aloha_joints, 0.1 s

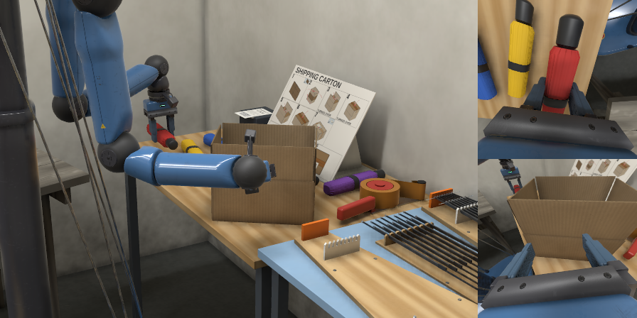R joints 40 -1 96 68 -110 78, 419 -248 157, 32 87 -39, 95 -28 15, 94. L joints 25 -10 117 2 -104 69, 351 337 85, 5 -1 -100, -100 -6 -5, 45. Torso joints 711. Base. Camera -194 -1857 821, 32 88 -34, 94 -34 0
[0.442, -0.179, 2.043, 0.028, -1.821, 1.196, 0.48, 0.702, -0.017, 1.676, 1.179, -1.927, 1.356, 1.00, 0.711, 0.000, 0.000, 0.000]

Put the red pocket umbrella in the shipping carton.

[0.323, -0.190, 2.148, 0.079, -1.856, 1.150, 0.38, 0.702, -0.017, 1.676, 1.179, -1.927, 1.356, 1.00, 0.712, 0.000, 0.000, 0.000]
